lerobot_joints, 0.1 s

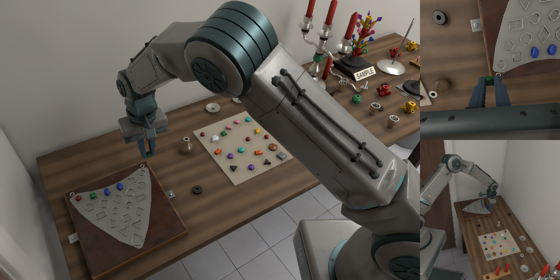R joints 26 50 -21 86 22 48 10, 515 -370 93, 1 0 -100, 91 42 1, 14. Torso joints 518. Base. Camera 381 229 746, -4 -70 -71, -100 3 2
{"j1.pos": 25.7, "j2.pos": 50.1, "j3.pos": -20.9, "j4.pos": 85.9, "j5.pos": 22.3, "j6.pos": 48.0, "j7.pos": 10.2, "grip.pos": 13, "t1.pos": 517.7, "forward.pos": 0.0, "left.pos": 0.0, "turn_left.pos": 0.0}

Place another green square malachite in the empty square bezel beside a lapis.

{"j1.pos": 22.5, "j2.pos": 51.9, "j3.pos": -20.0, "j4.pos": 84.5, "j5.pos": 22.1, "j6.pos": 47.3, "j7.pos": 12.0, "grip.pos": 0, "t1.pos": 517.7, "forward.pos": -0.2, "left.pos": 0.0, "turn_left.pos": 0.0}
